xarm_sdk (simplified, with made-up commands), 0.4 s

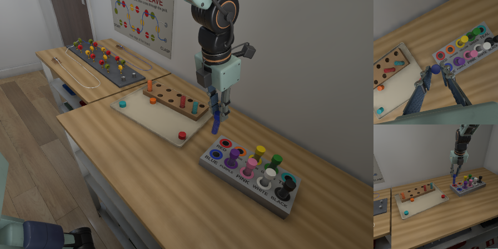R 618 110 174, 31 5 -95, 15 -99 0, 27. Base. Camera 287 -248 517, 41 64 -65, 89 -45 10
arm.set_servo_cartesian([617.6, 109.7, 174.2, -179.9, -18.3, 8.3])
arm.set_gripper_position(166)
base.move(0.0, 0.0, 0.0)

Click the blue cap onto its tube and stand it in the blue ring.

arm.set_servo_cartesian([607.6, 65.3, 138.7, -180.0, -18.3, 6.4])
arm.set_gripper_position(10)
base.move(0.1, -0.1, 0.0)
